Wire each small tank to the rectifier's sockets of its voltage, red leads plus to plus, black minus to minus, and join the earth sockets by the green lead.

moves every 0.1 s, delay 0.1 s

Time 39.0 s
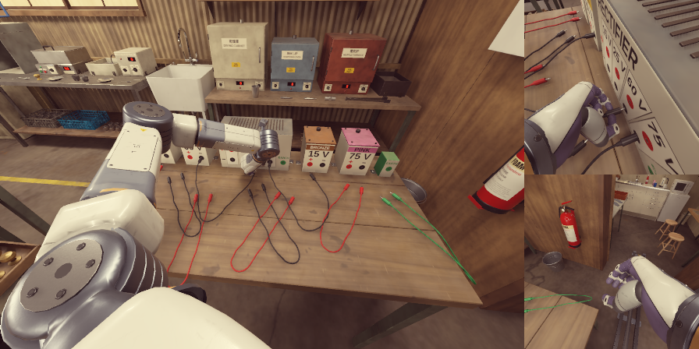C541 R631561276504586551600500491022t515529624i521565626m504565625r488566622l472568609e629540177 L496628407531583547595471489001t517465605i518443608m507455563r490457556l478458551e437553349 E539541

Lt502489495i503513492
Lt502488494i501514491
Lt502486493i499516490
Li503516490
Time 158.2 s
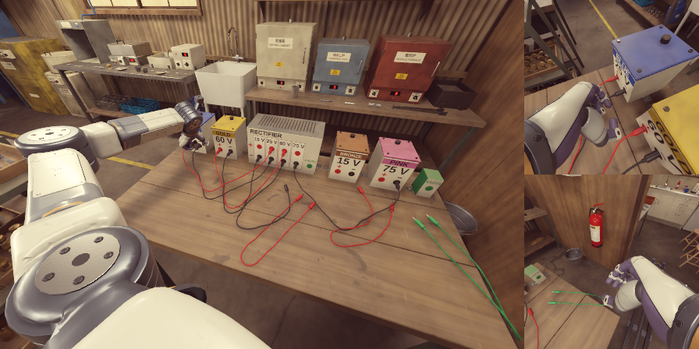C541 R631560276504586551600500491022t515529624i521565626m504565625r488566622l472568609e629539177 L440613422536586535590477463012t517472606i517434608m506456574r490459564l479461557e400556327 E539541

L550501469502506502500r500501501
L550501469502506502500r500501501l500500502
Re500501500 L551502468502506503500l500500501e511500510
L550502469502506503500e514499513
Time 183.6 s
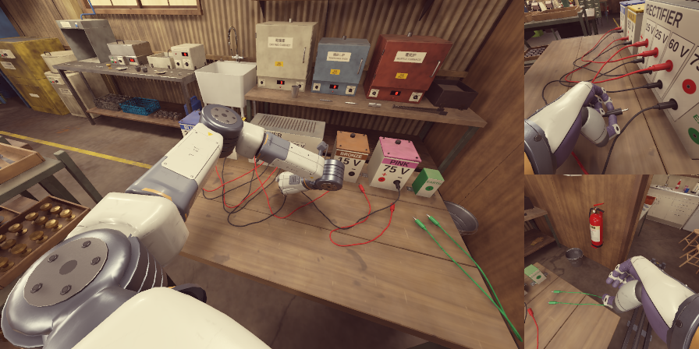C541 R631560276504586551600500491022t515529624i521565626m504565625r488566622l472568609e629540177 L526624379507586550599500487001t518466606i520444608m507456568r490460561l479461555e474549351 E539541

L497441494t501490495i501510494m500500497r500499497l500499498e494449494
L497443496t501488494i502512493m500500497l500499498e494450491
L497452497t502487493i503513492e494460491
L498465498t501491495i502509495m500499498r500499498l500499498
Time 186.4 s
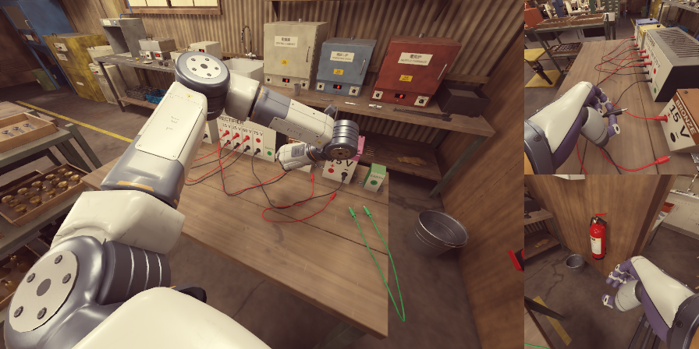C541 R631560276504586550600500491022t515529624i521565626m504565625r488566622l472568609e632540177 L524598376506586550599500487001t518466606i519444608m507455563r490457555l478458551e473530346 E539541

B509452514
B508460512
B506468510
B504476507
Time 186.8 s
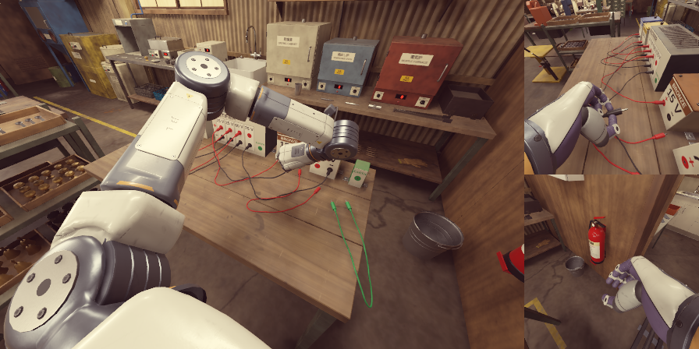C541 R631561276504586551600501491022t515529624i521565626m504565625r488566622l472568609e630540177 L524598377506586551599501487001t518466606i519444608m507455563r490457555l478458551e472530347 E539541

B502485504
hold
hold
hold
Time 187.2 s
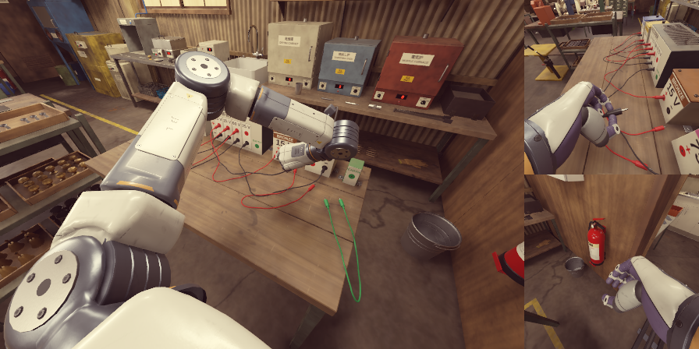C541 R631561276504586551600501491022t515529624i521565626m504565625r488566622l472568609e629540178 L524598377506586551599501487001t518466606i519444608m507455563r490457555l478458551e471530348 E539541

hold
hold
hold
hold
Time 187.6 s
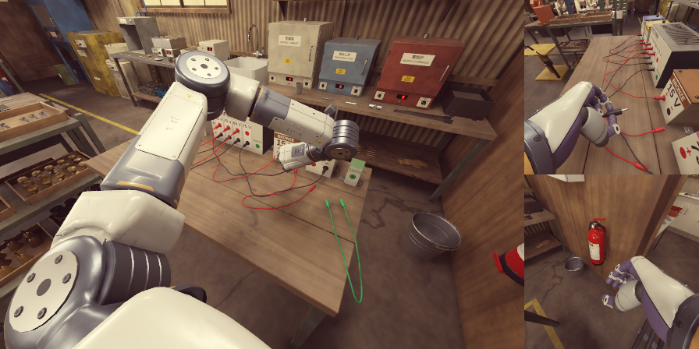C541 R631560276504586551600500491022t515529624i521565626m504565625r488566622l472568609e629540177 L524598377506586550599500487001t518466606i519444608m507455563r490457555l478458551e471530348 E539541

hold
L499501502
L499506507499502498500
L499513514499505496500
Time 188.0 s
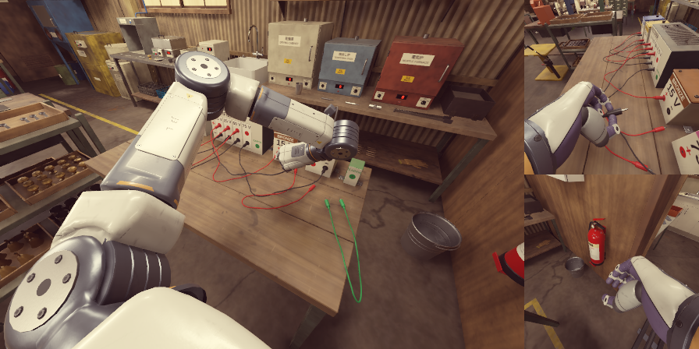C541 R631560276504586551600500491022t515529624i521565626m504565625r488566622l472568609e629540177 L524598377506586550599500487001t518466606i519444608m507455563r490457555l478458551e471530348 E539541

L498523525498508494500
L497532536497511491500
L496538543496514489500t500492496i502508495
L496540545495515488500t500491495i502510494
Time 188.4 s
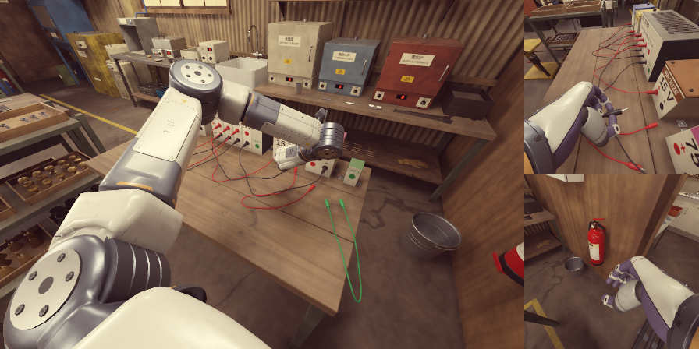C541 R631560276504586551600500491022t515529624i521565626m504565625r488566622l472568609e629540177 L524608388520587546597490476001t518466606i519444608m507455563r490457555l478458551e463537350 E539541

L496540545496515489500t500489495i502511494
L496537542496514489500t501488494i502512493
L497530533497511491500t501486492i502514491
L498520522498507494500t502485491i502515491
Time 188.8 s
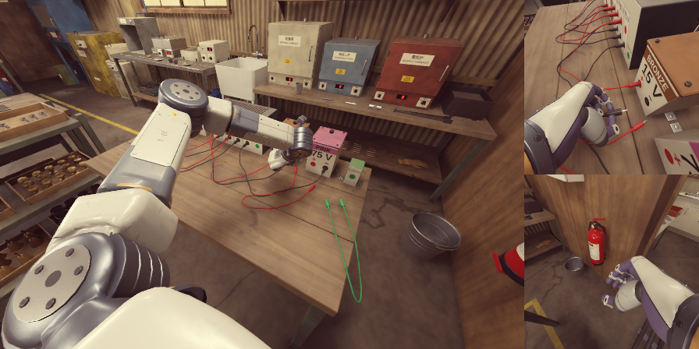C541 R631560276504586551600500491022t515529624i521565626m504565625r488566622l472568609e629540177 L523624404541585535588475459001t516466606i519444608m507455563r490457555l478458551e455545352 E539541

L499510511500504497500
hold
Lt502489494i502511493
L501500500t501493496i501507496
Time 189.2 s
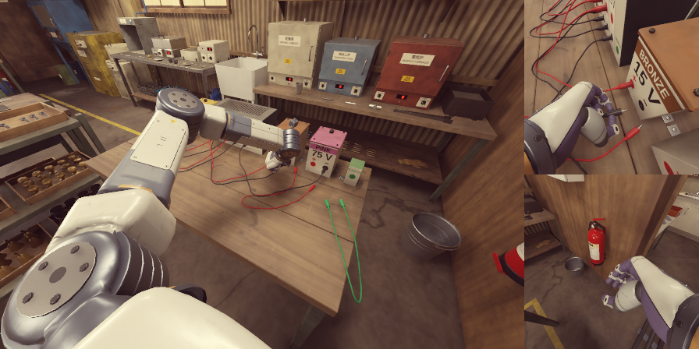C541 R631560276504586551600500491022t515529624i521565626m504565625r488566622l472568609e629540177 L523627408545583532585471455001t517466606i519444608m507455563r490457555l478458551e454547352 E539541

hold
hold
hold
L504499506496498502500
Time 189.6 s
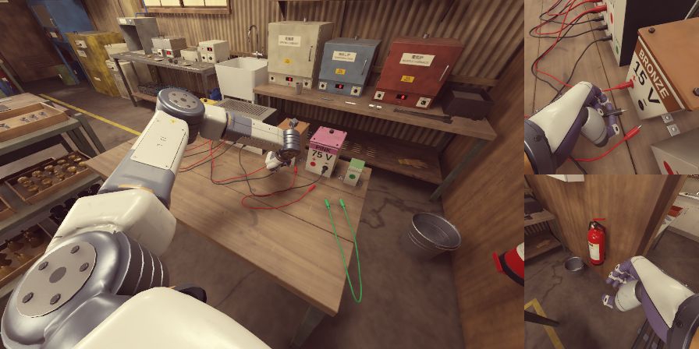C541 R631560276504586551600500491022t515529624i521565626m504565625r488566622l472568609e629540177 L523627408545583532585471455001t517466606i519444608m507455563r490457555l478458551e454547352 E539541

L508499513493496503500
L510499515
L508500513498499501500
L505499510
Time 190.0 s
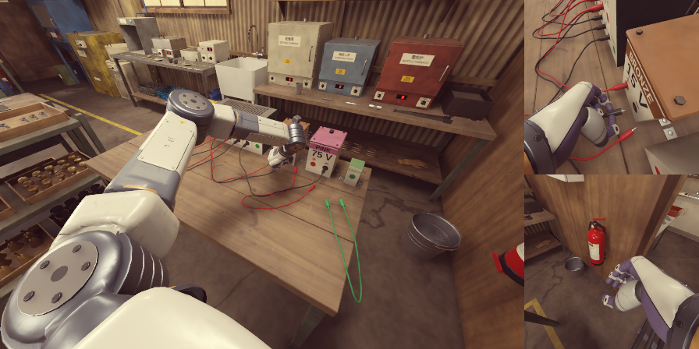C541 R631560276504586551600500491022t515529624i521565626m504565625r488566622l472568609e629540177 L526627413542586528587471460001t517466606i519444608m507455563r490457555l478458551e461548352 E539541

L503499508
L503500505
L503500504
L502500503
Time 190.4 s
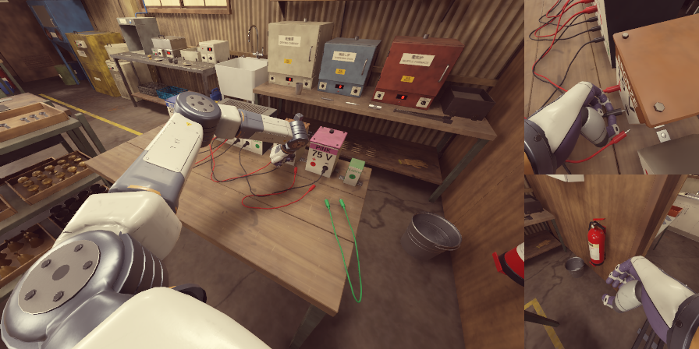C541 R631560276504586551600500491022t515529624i521565626m504565625r488566622l472568609e629540177 L527627415542586528587471460001t517466606i519444608m507455563r490457555l478458551e464549352 E539541

Li502508495
L501500501t502491495i502510494
Lt502489495i502511494
Lt502488494i502512493
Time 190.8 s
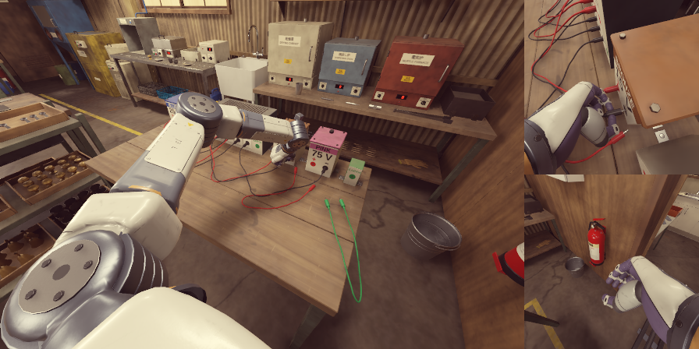C541 R631560276504586551600500491022t515529624i521565626m504565625r488566622l472568609e629540177 L528627416542586528587471460001t517466606i519444608m507455563r490457555l478458551e464549352 E539541

Lt502486493i503514492
Lt502485491i502515490
L501500501501500500500t503480488i504519487r500500501
L503501503502500499500t503481488i504518487
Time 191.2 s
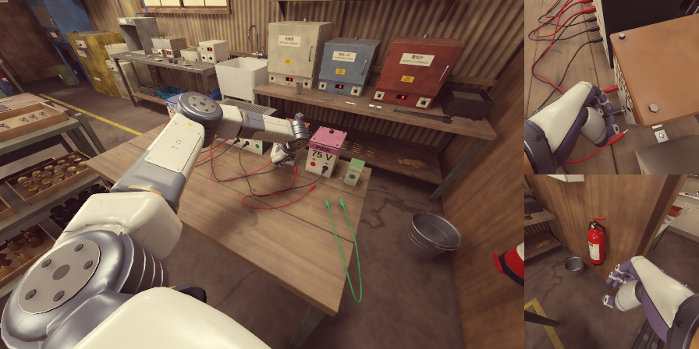C541 R631560276504586551600500491022t515529624i521565626m504565625r488566622l472568609e629540177 L527627416542586528587471460001t517466606i519444608m507455563r490457555l478458551e464549352 E539541

L505501505502500499500t504478486i504521485
L506500507502500499500t504476484i505523483
L507500508t505475483i506524481r500500499
L507500509t505476483
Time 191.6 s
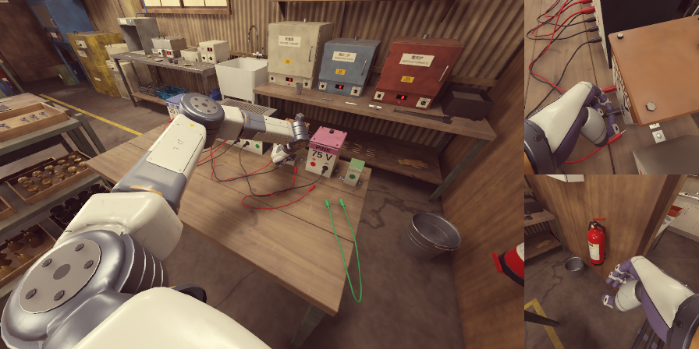C541 R631560276504586551600500491022t515529624i521565626m504565625r488566622l472568609e629540178 L529627418543585531587471460000t516465606i519444608m507455563r490457556l478458551e466550352 E539541

L507500509i506524481
L508499510
L509500511
L509500512
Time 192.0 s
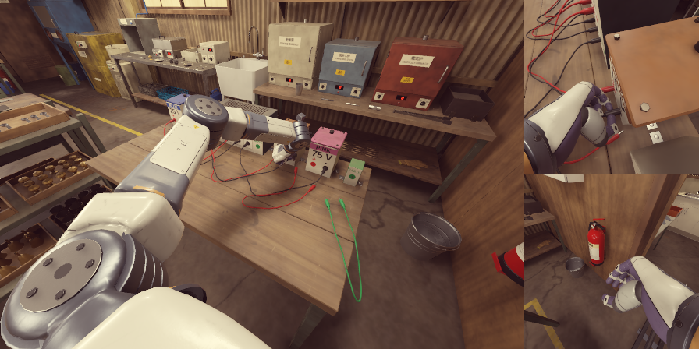C541 R631560276505586551600500491022t515529624i521565626m504565625r488566622l472568609e630540179 L530627419542585531587472460000t515464605i518443608m507455563r490457556l478458551e468551353 E539541

hold
hold
hold
hold
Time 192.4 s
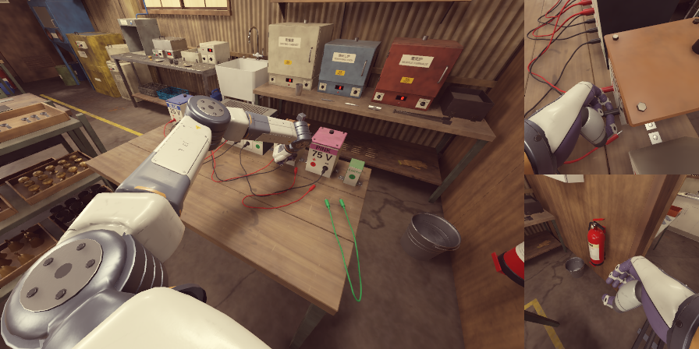C541 R631560276505586551600500491022t515529624i521565626m504565625r488566622l472568609e630540179 L530627420541585532588472461000t514463605i518443609m507455563r490457556l478458551e469551353 E539541

L503500504t506481488i505522484e497496500
L499500498t505487493i504516490e491491500
L498500496t501495497i501506497e492494501
Lt499501499i500499500
Lt498503500i499497500
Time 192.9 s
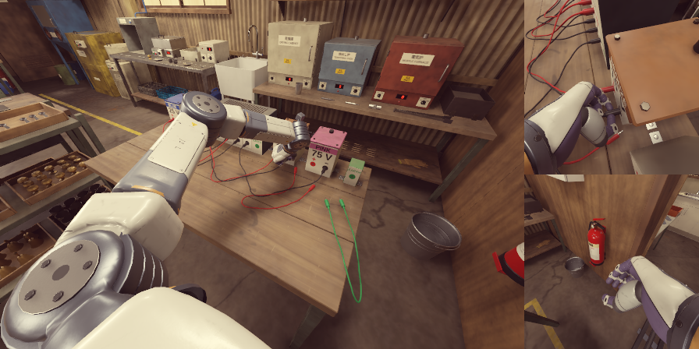C541 R631560276504586550600500491022t515529624i521565626m504565625r488566622l472568609e629540177 L529627417542585532587472460001t515465606i518443609m507455563r490457556l478458551e465549351 E539541

L499499497t499500499i500500499
L497493497t500502500i500499500
L494484495t501503500i500495499m500501503r500501502l500501501
L488472488500499501500t502503501m500501507r500504504l501502505
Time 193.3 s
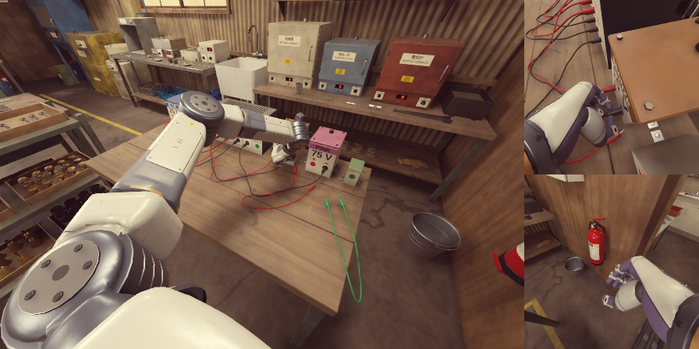C541 R631560276504586551600500491022t515529624i521565626m504565625r488566622l472568609e629540177 L528625417543585531587471459004t514467605i518440609m507455563r490457556l478458551e463547352 E539541

L479467480501498503500t502502501m500502507r500501505l500501504
L470473470502496505500t502501501i500500499m500500506r500501503l501502504
L464487462503494506500i500501500m500500505r500499504l501501504
L462502458504494507500l501501504e466500496
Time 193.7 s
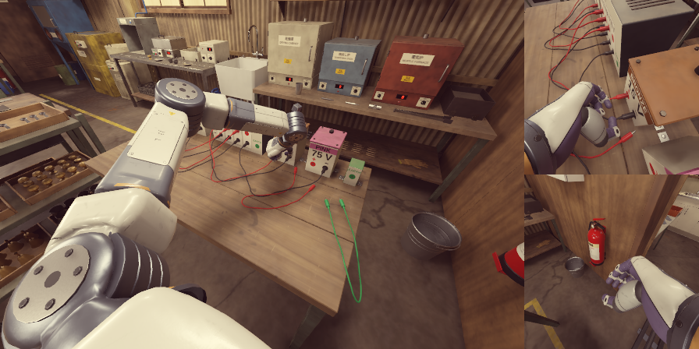C541 R631560276504586551600500491022t515529624i521565626m504565625r488566622l472568609e629540177 L519614408538586534589476462008t516469606i518436608m507457571r490459561l478461556e451540351 E539541

L462512457504494507500t501500500r500499503l500499503e471509497
L462518457503494507500r500500502l500500502e475510497
L463518457503494506500l500500501e478506496
L463518456503495506500r500501501
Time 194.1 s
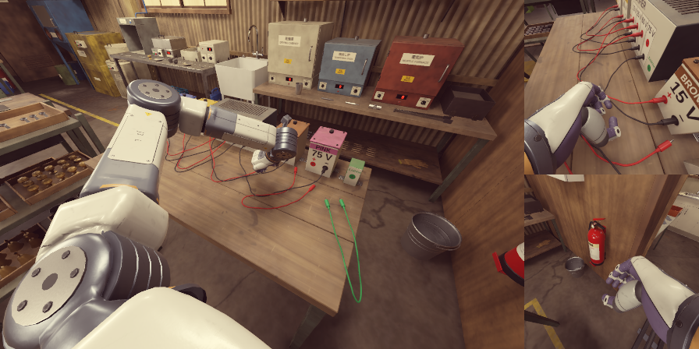C541 R631560276504586551600500491022t515529624i521565626m504565625r488566622l472568609e629540177 L504619391527587541594486468008t517470606i518436608m507457574r490459565l478461559e440543349 E539541

L463518457503495507500r500501501
L464517459503495507500
L467517462503495506500
L475513470502496504500
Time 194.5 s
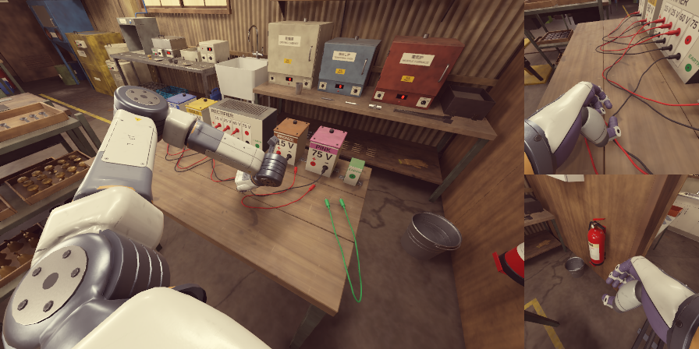C541 R631560276504586551600500491022t515529624i521565626m504565625r488566622l472568609e629539177 L489625375517587547596495474008t518470606i518436608m507457574r490460566l478461560e434546348 E539541

L483510480501497503500
L492510490
L497513497500499501500
L500516500e509505503
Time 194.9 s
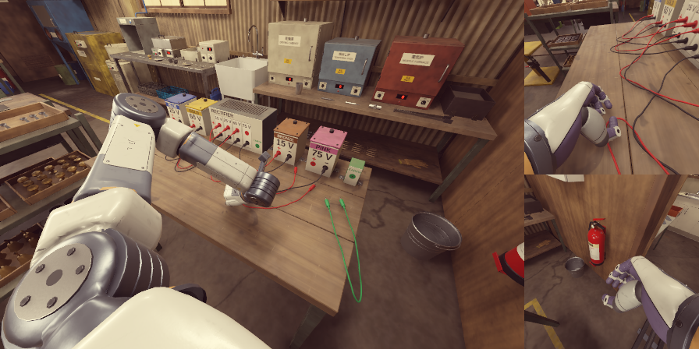C541 R631560276504586551600500491022t515529624i521565626m504565625r488566622l472568609e629539177 L482629367512586549597499477008t518470606i518436608m507457574r490460566l478461560e433549348 E539541

L500518500e509505503
L500515500e508505502
L500512500e506504502
L500506500e503502501
